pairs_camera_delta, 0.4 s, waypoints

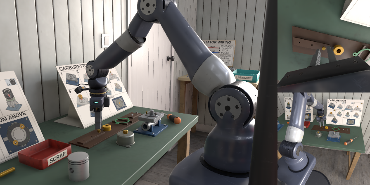R -161 129 1004, -1 98 22, -1 -22 98, 25. Base. Camera 382, 0 -98 -21

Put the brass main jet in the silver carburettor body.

position x=+1 y=+15 z=+3 | base forward=+0 left=+0 turn_left=+0.0
